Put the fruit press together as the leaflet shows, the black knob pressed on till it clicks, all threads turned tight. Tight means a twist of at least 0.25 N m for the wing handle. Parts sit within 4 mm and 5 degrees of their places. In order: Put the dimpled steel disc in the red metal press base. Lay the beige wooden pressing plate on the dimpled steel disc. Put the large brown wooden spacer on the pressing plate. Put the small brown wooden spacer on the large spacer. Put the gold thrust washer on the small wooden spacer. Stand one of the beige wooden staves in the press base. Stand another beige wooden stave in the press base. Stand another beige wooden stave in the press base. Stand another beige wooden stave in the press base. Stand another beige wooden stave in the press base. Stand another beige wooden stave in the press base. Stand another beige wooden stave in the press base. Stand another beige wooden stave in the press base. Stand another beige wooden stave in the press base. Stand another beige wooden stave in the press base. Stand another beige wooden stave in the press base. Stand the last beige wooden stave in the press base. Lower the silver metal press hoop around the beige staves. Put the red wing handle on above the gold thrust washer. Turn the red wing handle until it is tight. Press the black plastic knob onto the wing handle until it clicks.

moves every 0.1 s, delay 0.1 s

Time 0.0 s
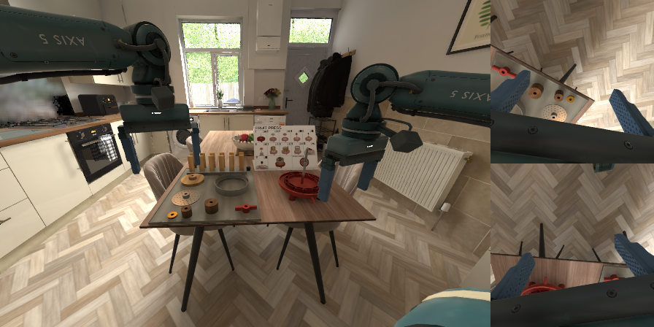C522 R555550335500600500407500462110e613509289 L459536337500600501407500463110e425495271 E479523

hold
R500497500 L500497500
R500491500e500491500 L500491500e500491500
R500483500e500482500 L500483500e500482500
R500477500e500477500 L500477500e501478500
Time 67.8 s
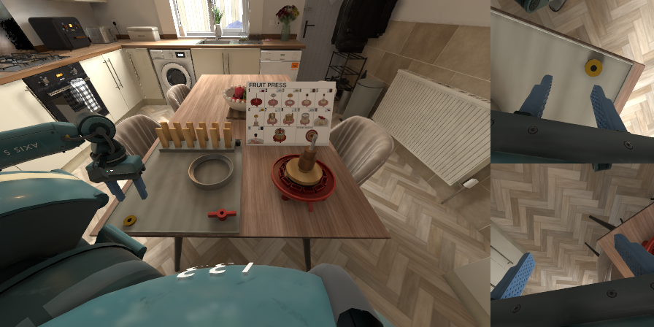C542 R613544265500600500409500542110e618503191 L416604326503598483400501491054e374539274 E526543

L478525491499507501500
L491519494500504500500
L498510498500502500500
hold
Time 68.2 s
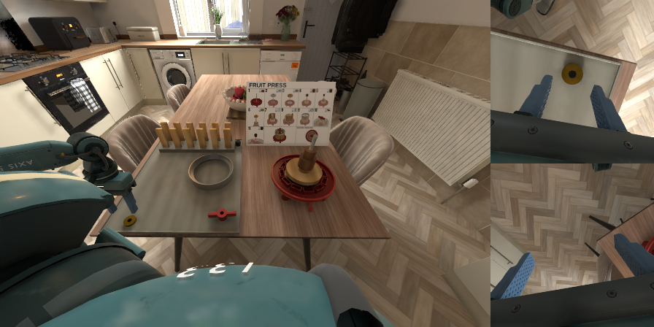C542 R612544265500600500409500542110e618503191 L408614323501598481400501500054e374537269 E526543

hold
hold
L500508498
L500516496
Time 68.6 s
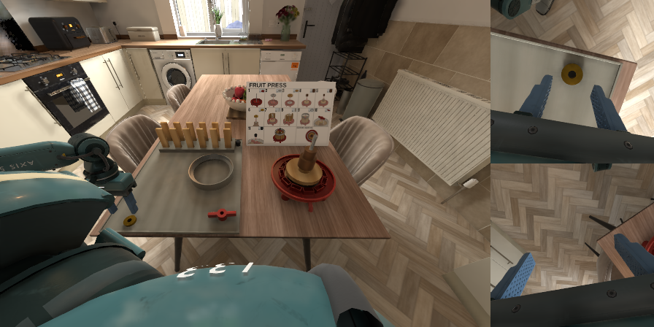C542 R612544265500600500409500542110e618503191 L408615323501598481400501501054e374537270 E526543

L500520496
L500520496
L500518496e500503503
L500514497
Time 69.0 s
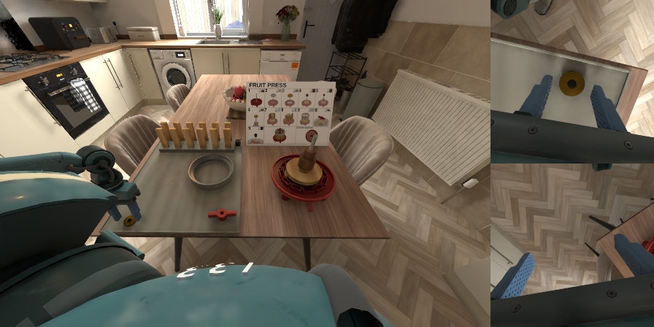C542 R612544265500600500409500542110e618503191 L408623321501598481400501500054e374537272 E526543

L501507499
hold
L500504499500500500460
L500504499500500500460
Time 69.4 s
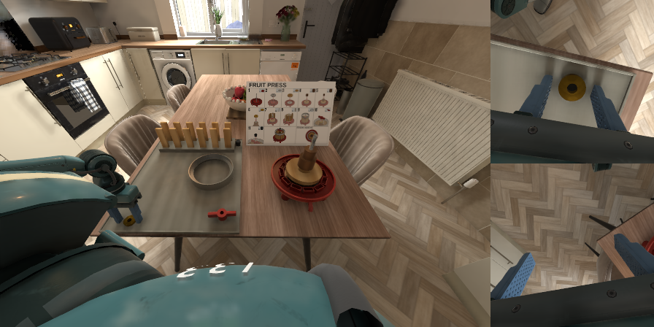C542 R612544265500600500409500542110e618503191 L408625321501598481400501500054e374537273 E526543

L500504499499500500460
L500504499499500500460
L500504499499500500465
hold
hold
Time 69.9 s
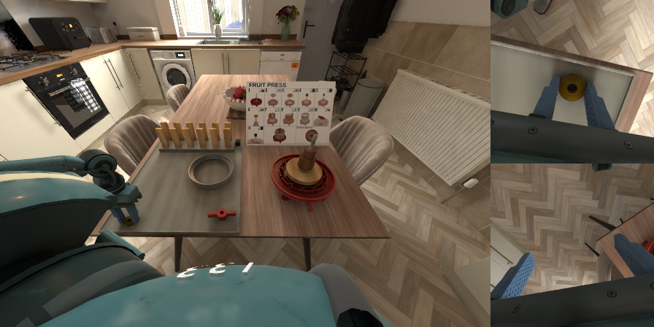C542 R612544265500600500409500542110e618503191 L408625321501598481400501500035e374537273 E526543

L499504499500500500500
hold
hold
L500493499
L503483500
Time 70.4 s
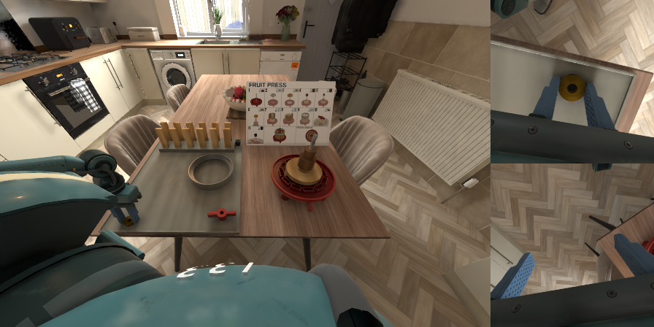C542 R612544265500600500409500542110e618503191 L408625321501598481400501500035e374537273 E526543

L517476505500498500500
L533474509500496500500
L543476512499494500500
L546479513499492500500
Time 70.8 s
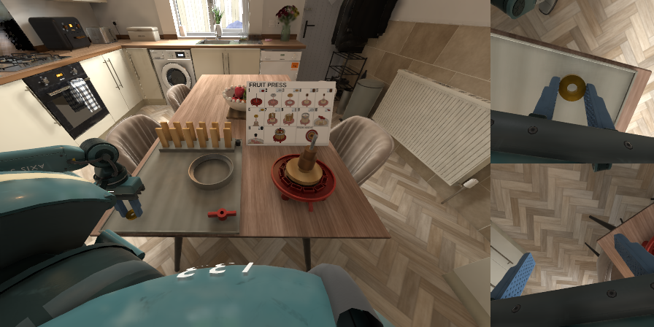C542 R612544265500600500409500542110e618503191 L415616323501598481400501497035e374537274 E526543

L547480514500492500500
L547480513500492500500
L546481513500493500500
L547481513500493499500
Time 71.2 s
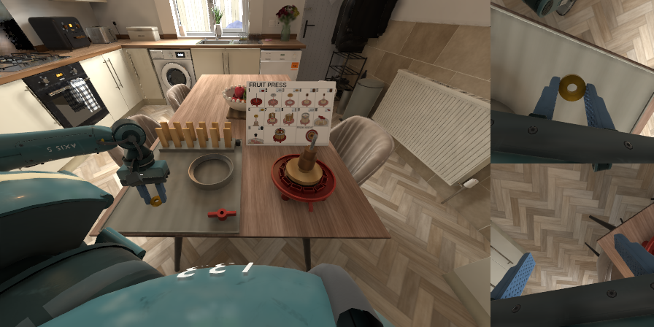C542 R612544265500600500409500542110e618503191 L436607328503598481401500485035e378540290 E526543

L547481514500492499500
L547481514500492500500
L547481514501493500500e528498540
Re500498500 L547481513500493500500e531495537
